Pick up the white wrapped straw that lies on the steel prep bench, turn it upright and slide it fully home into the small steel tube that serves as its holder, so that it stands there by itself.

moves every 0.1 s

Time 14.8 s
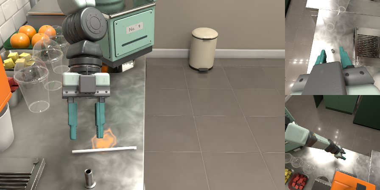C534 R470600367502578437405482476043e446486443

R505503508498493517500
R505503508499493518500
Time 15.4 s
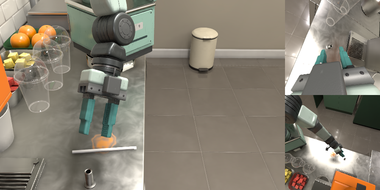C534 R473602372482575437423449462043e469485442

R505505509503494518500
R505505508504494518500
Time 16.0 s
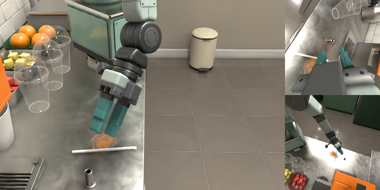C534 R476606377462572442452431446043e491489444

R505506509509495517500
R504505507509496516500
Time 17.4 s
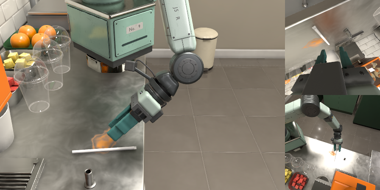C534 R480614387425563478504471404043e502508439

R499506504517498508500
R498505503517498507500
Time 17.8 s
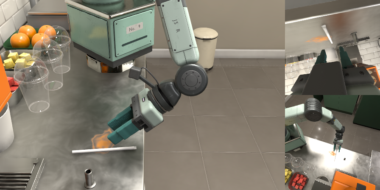C534 R479617388420560490509496400043e501515436

R498505501507499502500
R498503500503500501500
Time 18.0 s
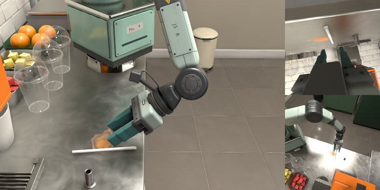C534 R479617389420559492509500400043e500518435

hold
hold
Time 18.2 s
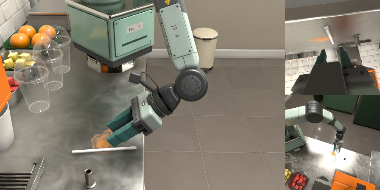C534 R478618389419559493509500400043e500518435

hold
R496505500500500499477
R491511499500500499473
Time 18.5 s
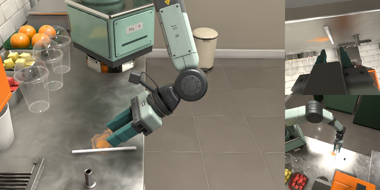C534 R478618389419559493509500400043e500519435

R488515499
R489516499
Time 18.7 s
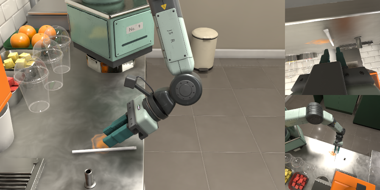C534 R475621388420559493509500400017e499521434

R491515499
R494512499
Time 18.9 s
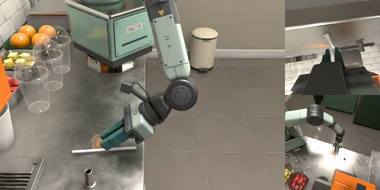C534 R473625388420559493509500400016e498523433

R497509499
R498506500
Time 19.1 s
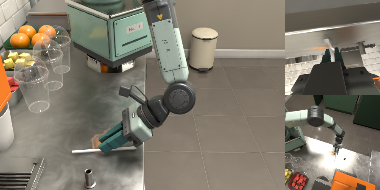C534 R473627388420559493509500400016e498525433

R498503500
R499502500
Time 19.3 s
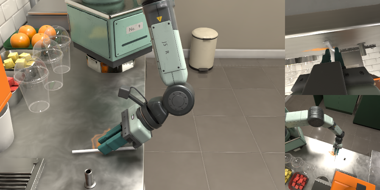C534 R472627388420559493509500400016e498525433

R500501500
hold
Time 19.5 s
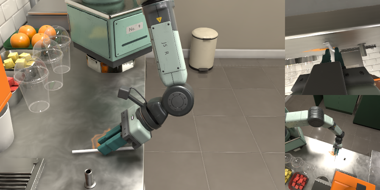C534 R472628388420559493509500400016e498526433

hold
R500500500500500500493
hold
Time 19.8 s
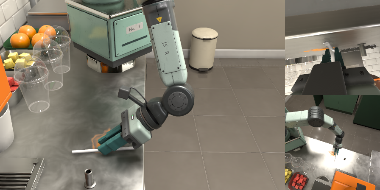C534 R472628388420559493509500400016e498526433

hold
hold
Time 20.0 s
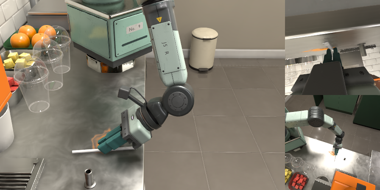C534 R472628388420559493509500400008e498526433

hold
hold
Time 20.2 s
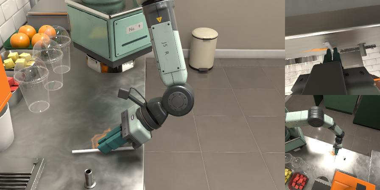C534 R472628388420559493509500400008e498526433

hold
hold
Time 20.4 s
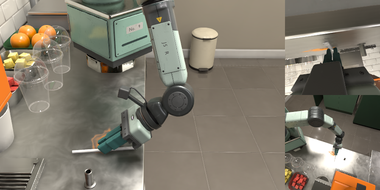C534 R472628388420559493509500400008e498526433

hold
hold
R500500500500500500504
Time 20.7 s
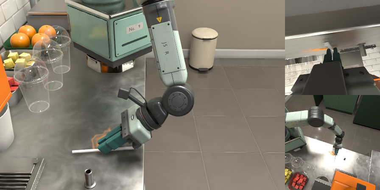C534 R472628388420559493509500400008e498526433

hold
hold
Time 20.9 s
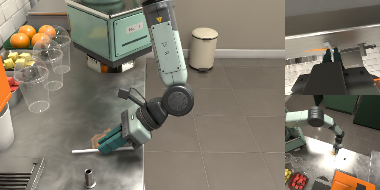C534 R472628388420559493509500400012e498526433

hold
hold
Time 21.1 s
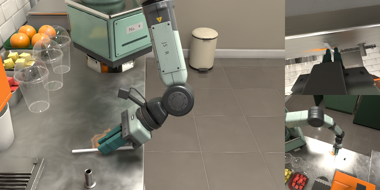C534 R472628388420559493509500400012e498526433

hold
hold
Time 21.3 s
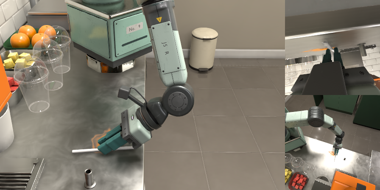C534 R472628388420559493509500400012e498526433

hold
hold
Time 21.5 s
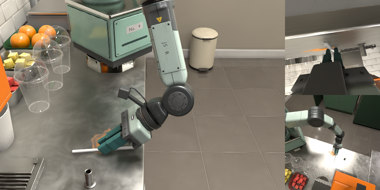C534 R472628388420559493509500400012e498526433

hold
R500500500500500500497
hold
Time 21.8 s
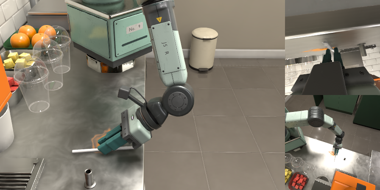C534 R472628388420559493509500400009e498526433

hold
hold
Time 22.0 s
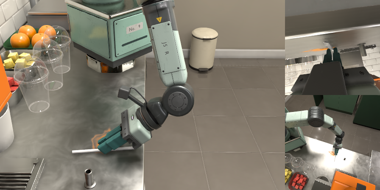C534 R472628388420559493509500400009e498526433

hold
hold
R500500500500500500504
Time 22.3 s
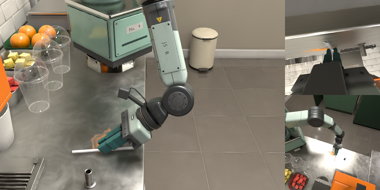C534 R472628388420559493509500400009e498526433

hold
hold
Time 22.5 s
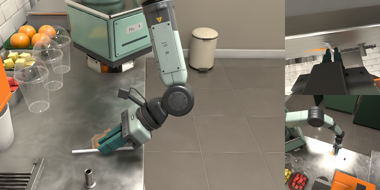C534 R472628388420559493509500400013e498526433

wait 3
R500500500500500500496
hold
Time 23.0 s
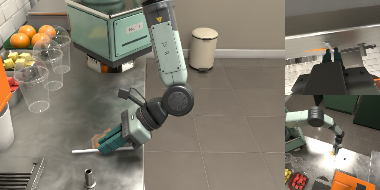C534 R472628388420559493509500400013e498526433

hold
hold
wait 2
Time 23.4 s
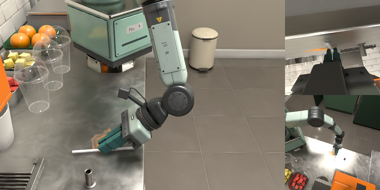C534 R472628388420559493509500400008e498526433

R500494500499500500500
R500487500497500500500
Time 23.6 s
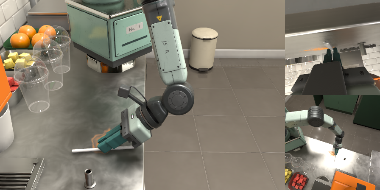C534 R472626388420559492509499400008e498525433

R500482499491501499500
R500480500485501497500
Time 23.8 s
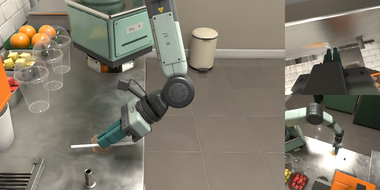C534 R472622388420559488508491401008e499520434

R499479499482501496500
R499479498481502495500
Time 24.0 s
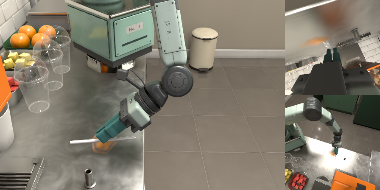C534 R472618388422559481507477403008e500514436

R499481497482502494500
R499481496483502493500
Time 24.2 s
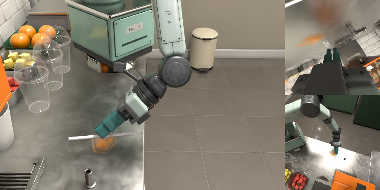C534 R472614387424560474504464407008e502509438

R498482495483502492500
R498483495483502492500
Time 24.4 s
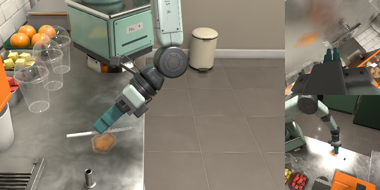C534 R471610386427561467500453412008e502503441

R499485494484502491500
R499485493484502490500
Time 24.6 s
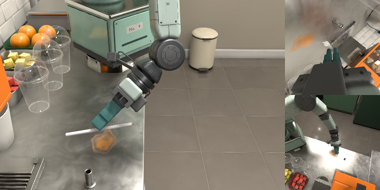C534 R471607385431561461495443418008e503499443

R498485492485502489500
R498487492486502488500
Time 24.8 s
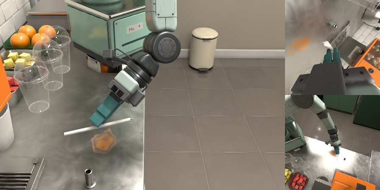C534 R470604383435562455489434425008e503496445

R498488492486502487500
R498489492487503487500
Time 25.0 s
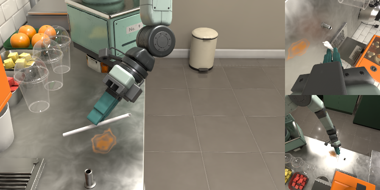C534 R470601381440563450482428433008e502492447

R498489491488503486500
R497490490488503485500
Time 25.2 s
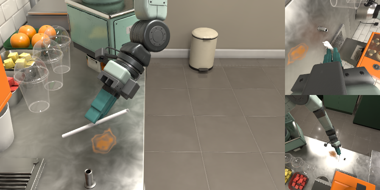C534 R470599379446564445473425440008e501489448

R498492491489503485500
R498493491490503484500
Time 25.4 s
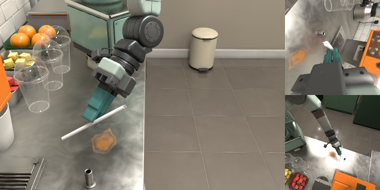C534 R469598378451565441463424446008e499487448

R498493491491503483500
R498493490492503483500
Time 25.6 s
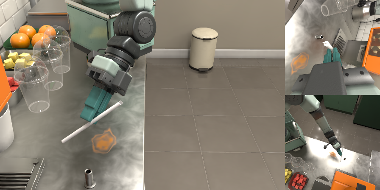C534 R469596376458566438453426452008e494484448

R499495490493504483500
R499496490493504482500
